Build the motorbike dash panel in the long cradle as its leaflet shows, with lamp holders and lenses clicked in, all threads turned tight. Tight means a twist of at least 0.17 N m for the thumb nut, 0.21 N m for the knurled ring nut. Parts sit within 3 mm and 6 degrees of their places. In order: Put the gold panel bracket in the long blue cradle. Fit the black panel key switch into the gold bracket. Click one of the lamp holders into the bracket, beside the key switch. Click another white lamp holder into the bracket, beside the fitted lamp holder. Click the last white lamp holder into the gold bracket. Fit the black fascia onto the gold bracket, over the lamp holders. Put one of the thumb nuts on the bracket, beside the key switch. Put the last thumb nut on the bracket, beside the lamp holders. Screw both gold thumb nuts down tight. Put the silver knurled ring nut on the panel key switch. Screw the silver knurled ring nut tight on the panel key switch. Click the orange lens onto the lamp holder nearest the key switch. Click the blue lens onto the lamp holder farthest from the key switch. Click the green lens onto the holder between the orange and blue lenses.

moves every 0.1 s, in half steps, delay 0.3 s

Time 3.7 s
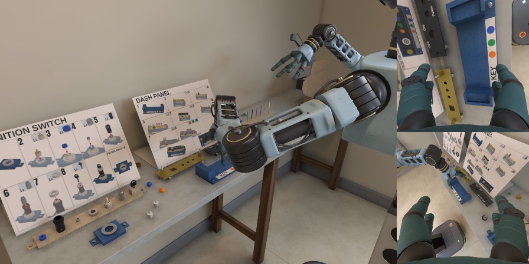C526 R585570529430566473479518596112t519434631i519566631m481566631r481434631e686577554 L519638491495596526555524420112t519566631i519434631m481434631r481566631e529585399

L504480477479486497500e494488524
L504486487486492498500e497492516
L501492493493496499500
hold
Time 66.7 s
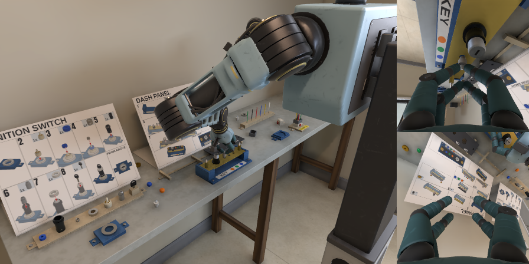C526 R522574529446584511480500402037t519474631i519527631m481526631r481474631e612572509 L527638497523585547410500544005t518509631i519488631m481495631r481507631e488567403

hold
L501500499
L503502500500500497500i499507497
L503504500
L503504500
L503504500
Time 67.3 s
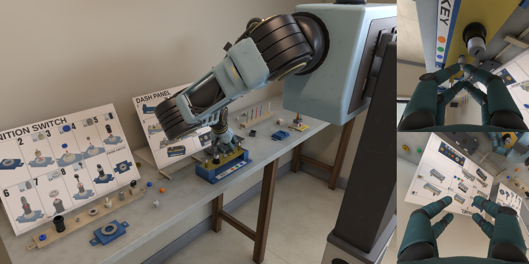C526 R522574529446584511480500402037t519474631i519527631m481526631r481474631e612572509 L527638497523585548410500544005t518509631i519488631m481495631r481507631e488567403

L501506499
L501508499
L501508499i499508497m500510495r500490496
L501508499t500493497i499510496m500512494r500488495
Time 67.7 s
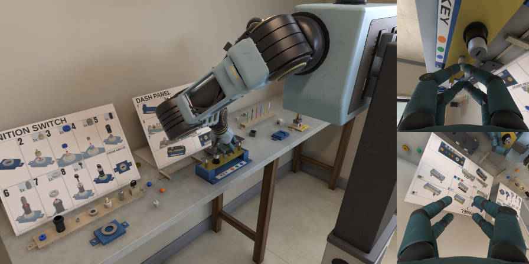C526 R522574529446584511480500402037t519474631i519527631m481526631r481474631e612572509 L528639497524585547410501544004t518509631i519488630m481495631r481507631e489567404

L501508499t501492496i499512495m500514493r500486493
Lt501491496i499514494m500516492r500484492
Lt501490495i499515493m500518490r500483491
Lt500489495i499517492m500519489r500481490
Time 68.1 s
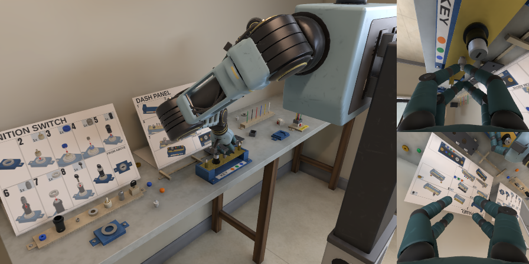C526 R522574529446584511480500402037t519474631i519527631m481526631r481474631e612572509 L528640497524585547410501544004t518508631i519488630m481495631r481507631e489567404

Li499517492
Li499517492
Li499517492
Li499517492
Li499517492
Li499517492
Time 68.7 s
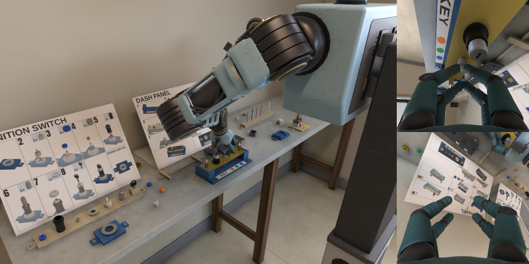C526 R522574529446584511480500402037t519474631i519527631m481526631r481474631e612572509 L528640498524585547410501544003t518508630i519489630m481496631r481507631e489567404

Li499517492
L501508496i499517492
Li499517492
L501510496i499517492
L500512497i499517492
Li498517492
Li498517492
Li498516492
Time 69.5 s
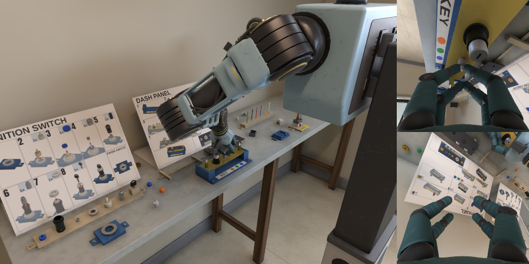C526 R522574529446584511480500402037t519474631i519527631m481526631r481474631e612572509 L528640497524585547410501544003t518508630i519489630m481496631r481507631e489567404

Li498516492
Li498516492
Li498517492
Li498517492
Li498517492
Li498517492
Li498517492
Li498517492
L501510496i498517492
L501512496i498517492
L501516496i498517493
L501518496i498516493
L501518496i498516493
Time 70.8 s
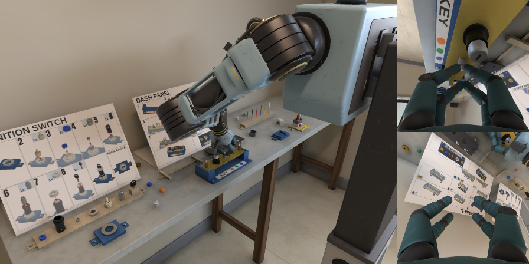C526 R522574529446584511480500402037t519474631i519527631m481526631r481474631e612572509 L528641497524585547410501545003t518508630i519489629m481496631r481507631e489568404

L501518496
L500514497500500500500
hold
hold
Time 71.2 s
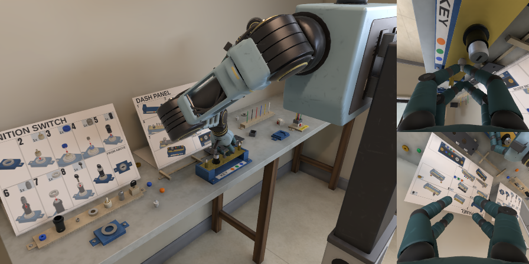C526 R522574529446584511480500402037t519474631i519527631m481526631r481474631e612572509 L528641497524585547410501544003t518508630i519489630m481496631r481507631e490568404

hold
hold
hold
L501504499t500494498i500509497m500510496r500490496
L501498499t500501500i500501500m500499500r500499500
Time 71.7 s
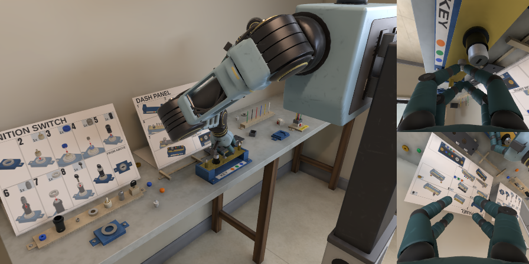C526 R522574529446584511480500402037t519474631i519527631m481526631r481474631e612572509 L527642497524585547410500545003t518508630i519489629m481496631r481507631e490568404

L501496499t500502500i500498500m500498500r500502500
Lt500504500i500496500m500496500r500504500
Lt500508500i500491500m500489499r500510499
Lt500508501i500489501m500489500
Lt501505501i500494501r500507500
L501494499i500501501
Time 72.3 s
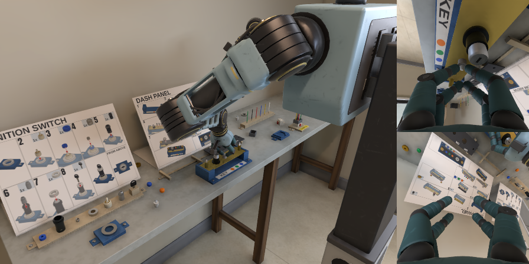C526 R522574529446584511480500402037t519474631i519527631m481526631r481474631e612572509 L527641497524585547410501545008t518511630i519487630m481493631r481509631e490568404

L501478499
L501462499e483482501
L500464497
hold
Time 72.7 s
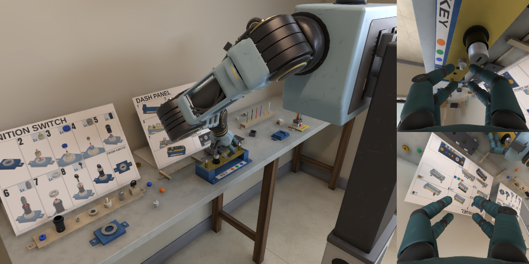C526 R522574529446584511480500402037t519474631i519527631m481526631r481474631e612572509 L528641497524585547410501545023t519518631i519479631m481483631r481517631e490568404

hold
L501498499
hold
L500496497t500503500i500497500m500497500r500503500
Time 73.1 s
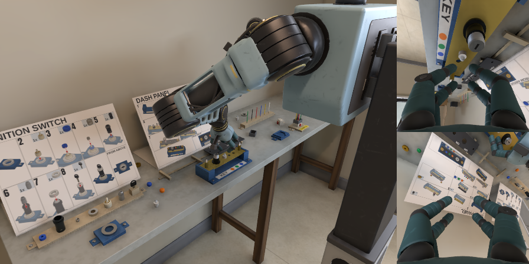C526 R522574529446584511480500402037t519474631i519527631m481526631r481474631e612573509 L527636497524585547410500544020t519518631i519482631m481482631r481518631e487565404

L487478488500494500500
L469456475500486500500
L441438452501472501500
L420430431501462501500
L409428413503450500500
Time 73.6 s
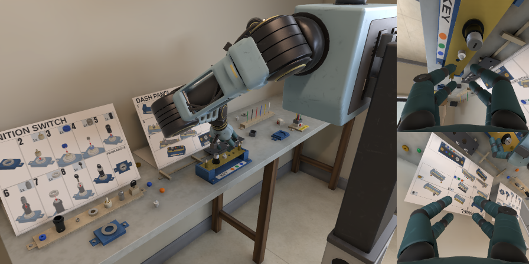C526 R522574529446584511480500402037t519474631i519527631m481526631r481474631e612573509 L526634497523585548410501543025t519521631i519480631m481480631r481520631e487565403

L409428401503442500500
L408442396503436500500
L405460393501434501500
L402486393501432501500
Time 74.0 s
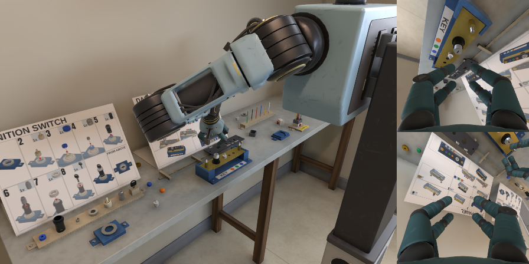C526 R522574529446584511480500402037t519474631i519527631m481526631r481474631e612573509 L513622485511584553402500521026t519521631i519479631m481479631r481521631e479561389

L399506391501430501500
L397522391501428501500
L398532392503428503500
L403536396503430503500
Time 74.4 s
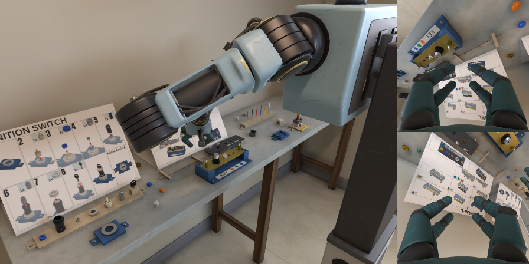C526 R522574529446584511480500402037t519474631i519527631m481526631r481474631e612573509 L496616467490584554402500482026t519521631i519479631m481479631r481521631e477555369

L407538400503434503500
L413538405501436501500
L419540414501440501500
L440540435501456501500
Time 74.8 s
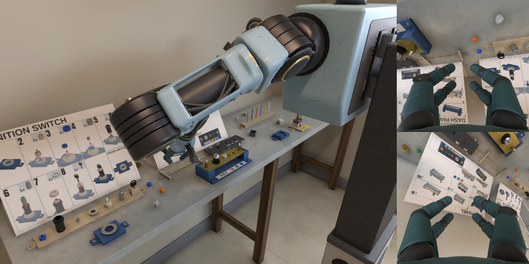C526 R522574529446584511480500402037t519474631i519527631m481526631r481474631e612573509 L478621449468583547417500444026t519521631i519479631m481479631r481521631e479550354

L464540459501474501500
L483528480
L495516490
hold
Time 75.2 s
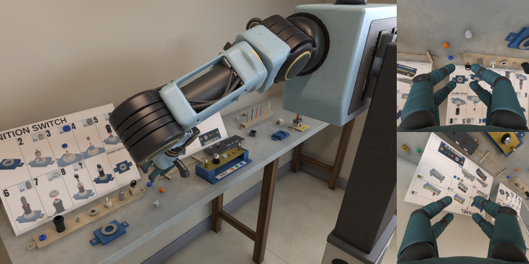C526 R522574529446584511480500402037t519474631i519527631m481526631r481474631e612572509 L466627436456582536437501422026t519521631i519479631m481479631r481521631e481548349

hold
hold
hold
hold
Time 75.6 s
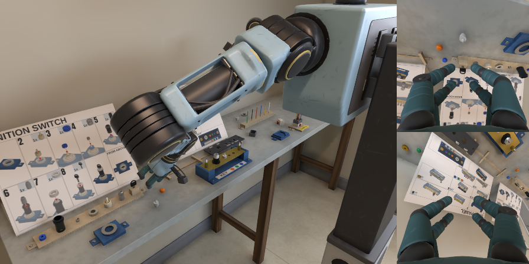C526 R522574529446584511480500402037t519474631i519527631m481526631r481474631e612572509 L463631433454582534441501419026t519521631i519479631m481479631r481521631e481549348

L503522500
L504546501
L506564500
L504564498
L503560497497500500500
L503552500e505526521
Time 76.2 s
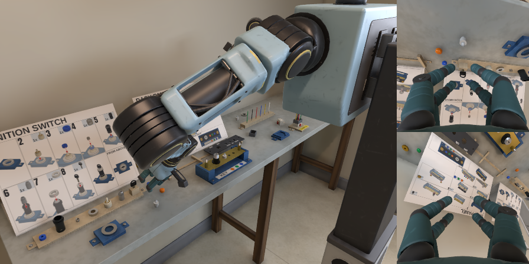C526 R522574529446584511480500402037t519474631i519527631m481526631r481474631e612572509 L463636434454582534441501419026t519521631i519479631m481479631r481521631e482551349

L503542500
L503532500
L501520499
hold
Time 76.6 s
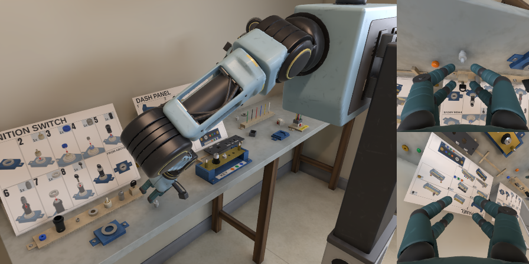C526 R522574529446584511480500402037t519474631i519527631m481526631r481474631e612572509 L463646434454582534441500419026t519521631i519479631m481479631r481521631e483557352

hold
hold
hold
hold
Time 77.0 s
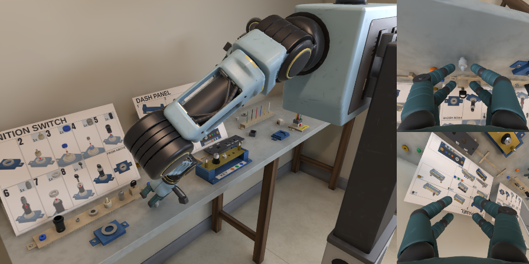C526 R522574529446584511480500402037t519474631i519527631m481526631r481474631e612572509 L463650434454582533441500419026t519521631i519479631m481479631r481521631e484559354

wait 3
Lt500494500i500505500m500506500r500495500
hold
Lt500494500i500505500m500506500r500495500
Lt500494500i500505500m500506500r500494500
Lt500494500i500505500m500506500r500495500
Lt500494500i500505500m500506500r500495500
Lt500500499i500500499m500506500r500494500
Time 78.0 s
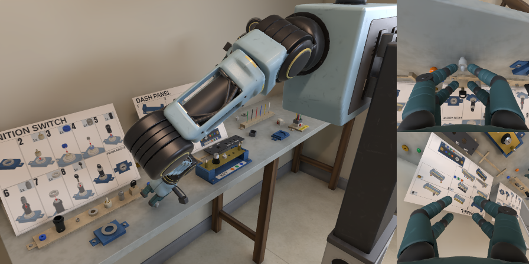C526 R522574529446584511480500402037t519474631i519527631m481526631r481474631e612572509 L463650434454582533441500419015t519515631i519484631m481485631r481516631e484559354

Li500500499m500506499
L503500500r500494499
Lt500497499i500503499r500498499
Lt500494498i500509497m500507496r500493496
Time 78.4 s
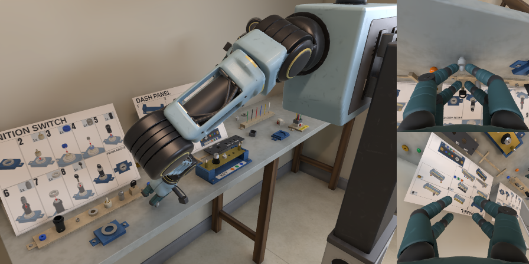C526 R522574529446584511480500402037t519474631i519527631m481526631r481474631e612572509 L463650433454582533441500419010t519512632i519485632m481491632r481511631e484559354

Lt500493498m500508496r500493496
Lt500495498i500509497
Lr500493497
Lt500496498i500508497m500508496r500492496
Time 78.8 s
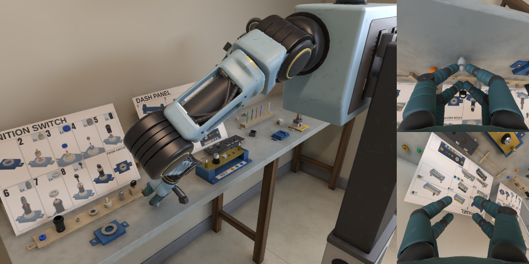C526 R522574529446584511480500402037t519474631i519527631m481526631r481474631e612572509 L464650434454582533441500419007t519510630i519487630m481495631r481507630e484559354

Lt500495499i500509497m500510496r500491496
Lt500494498i500510496m500511495r500489495
Lt500493497i500511495m500512494r500488494
L507488504t500492497i500512495m500513493r500487494
L518466513501504501500t500492496i500514494m500514492r500486493
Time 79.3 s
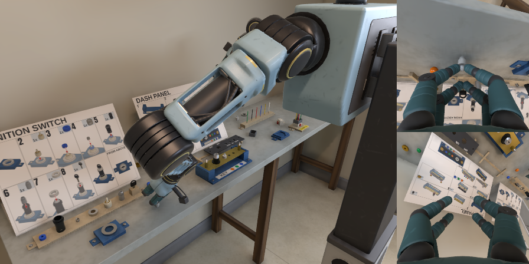C526 R522574529446584511480500402037t519474631i519527631m481526631r481474631e612572509 L464650434454582533441500419005t519509630i519488630m481495630r481507630e484559354

L539446535501508501500r500485493
L566440562500514500500t500495498i500508497m500509496r500491496
L586440583500526500500t500494498i500510496m500510495r500489495
L596440597500540500500t500493497i500512495m500512494r500487494
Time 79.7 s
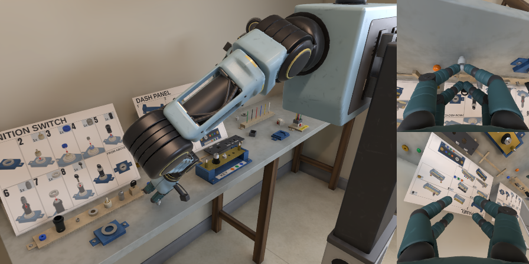C526 R521574529446584511480500402037t519474631i519527631m481526631r481474631e612572509 L465647435454582534440500420004t519509630i519489630m481496630r481507630e484558354

L596438603500550500500t500491496i500514494m500514492r500485492
L596438603500554500500t500493497i500512495m500513494r500487494e487510559
L594438601500556500500t500494498i500510496m500511495r500489495
L596438600500556500500t500495498i500508497m500509496r500491496
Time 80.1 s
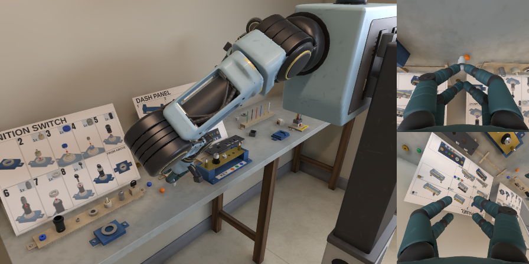C526 R522574529446584511480500402037t519474631i519527631m481526631r481474631e612572509 L479637449460582541428500431004t519509630i519489630m481495630r481507630e483560358

L600442598500558500500t500496499i500506498m500507497r500493497
L608448595501560499500
L618462587501564499500t500495498m500508496r500492496
L623480579501568499500t500494497i500509496m500510495r500490495
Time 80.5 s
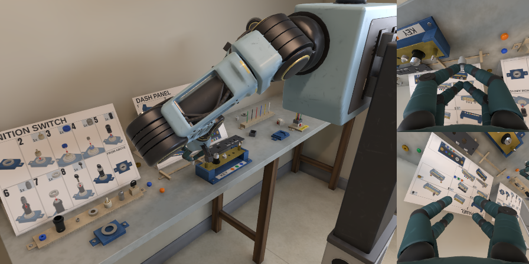C526 R522574529446584511480500402037t519474631i519527631m481526631r481474631e612572509 L495626467475582551409499458004t519509630i519489630m481495630r481507630e481562368

L617504576500570500500t500492497i500511496m500512494r500488495
L602528581500572500500t500492496i500513494m500514492r500486493
L581548584500572500500t500491495i500515493m500516491r500484492
L561560582501570499500t500490495i500517492m500517490r500483491
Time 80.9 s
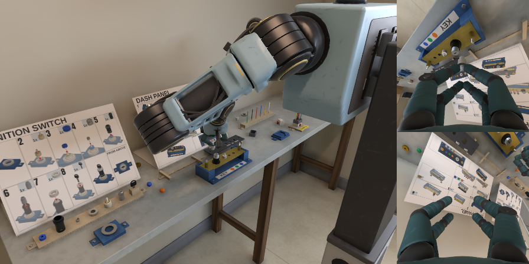C526 R522574529446584511480500402037t519474631i519527631m481526631r481474631e612572509 L515620482496582557400499495004t519509630i519488630m481495630r481507630e481564383

L540560569501556499500
L524556546
L511544523
L505528507
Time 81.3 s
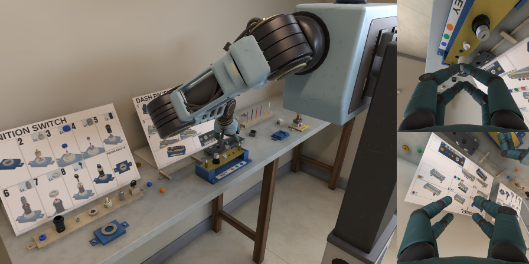C526 R522574529446584511480500402037t519474631i519527631m481526631r481474631e612572509 L530629497520583553407499536003t519508630i519489630m481496630r481507630e485564400

hold
Lt500494498i500511496m500511495r500488495
Lt500497499i500506498m500507497r500493497
hold
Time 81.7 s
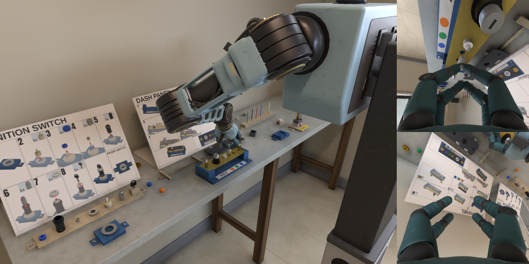C526 R522574529446584511480500402037t519474631i519527631m481526631r481474631e612572508 L532636501525582551411500545003t519508630i519489630m481496630r481507630e489564407

L500500497
hold
hold
hold
hold
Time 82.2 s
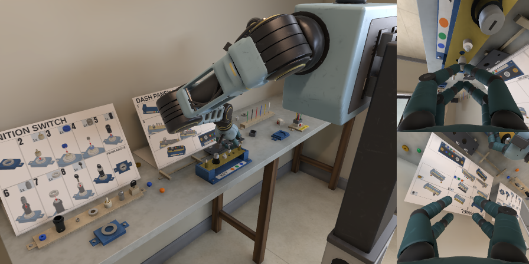C526 R522574529446584511480500402037t519474631i519527631m481526631r481474631e612572508 L532636501525582551410500544005t519509630i519488630m481495630r481507630e489565407

L501500496
hold
hold
L500498497
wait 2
L503508500
L503516500
L504516498
hold
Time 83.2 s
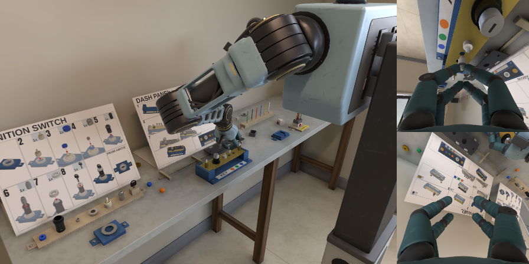C526 R522574529446584511480500402037t519474631i519527631m481526631r481474631e612572508 L532636501525582551410500544005t519509630i519488630m481495630r481507630e489565407

L501502499
L501500499
hold
hold
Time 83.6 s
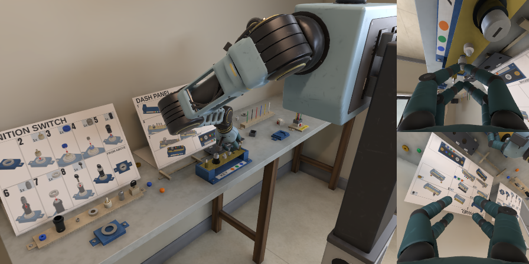C526 R522574529446584511480500402037t519474631i519527631m481526631r481474631e612572509 L532638501525582551410500544005t519509630i519488630m481495630r481507631e490566408

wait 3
L501500499
L501502501
L501504501501500499500
L503504500
L501504499
L501506499
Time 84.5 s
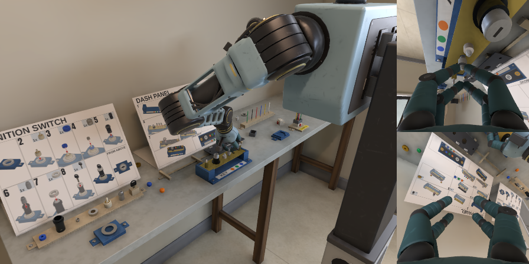C526 R522574529446584511480500402037t519474631i519527631m481526631r481474631e612572508 L533639502525582551410500544005t519509630i519488630m481495630r481507630e490566408

L501508499
L501508499t500495498i500508497m500509496r500491496
L500508497t500493498i500510496m500511495r500489495
L500508497t500492497i500512495m500513493r500487494
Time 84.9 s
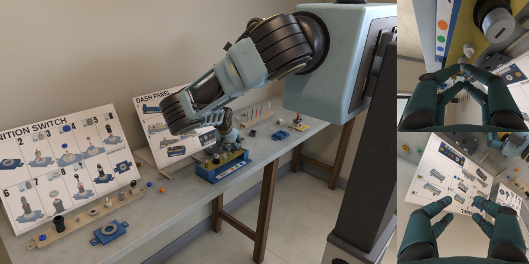C526 R522574529446584511480500402037t519474631i519527631m481526631r481474631e612572508 L533639502525582551410500544005t519509630i519488630m481495630r481507631e491566408

Lt500491496i500514494m500515492r500485492
Lt500490495i500515493m500516491r500483491
Li500516492m500517490
Lr500483491
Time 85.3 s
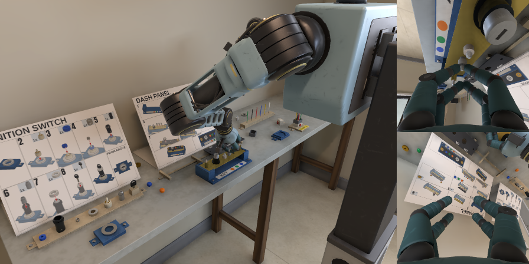C526 R522574529446584511480500402037t519474631i519527631m481526631r481474631e612572508 L533640502525582552410500544004t518509630i519489630m481495630r481507630e491566408

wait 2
L500510497
L500514497
L501518496
L501522496
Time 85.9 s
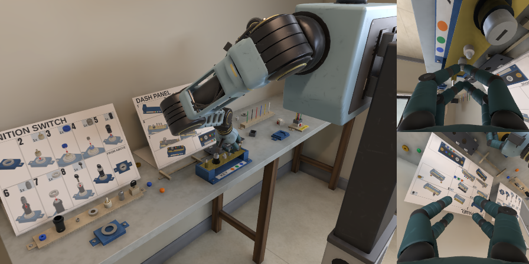C526 R522574529446584511480500402037t519474631i519527631m481526631r481474631e612572508 L533640502525582551410500544003t518508629i519489630m481496630r481506630e491566408

hold
L500520497
hold
hold
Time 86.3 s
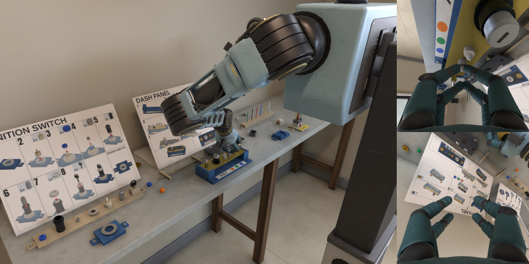C526 R522574529446584511480500402037t519474631i519527631m481526631r481474631e612572508 L533641502525582552410500544003t518508629i519489629m481496630r481506630e491566408

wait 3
L500520497
L500522497
hold
L501518496
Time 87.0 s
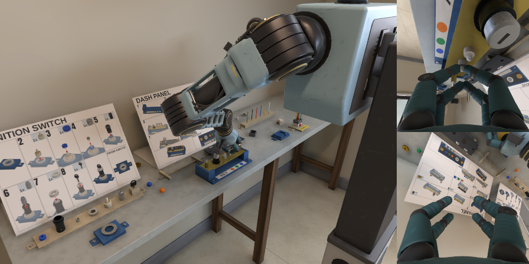C526 R522574529446584511480500402037t519474631i519527631m481526631r481474631e612572508 L533641502525582552410500544003t518508629i519489629m481496630r481506630e491567409

hold
hold
hold
hold
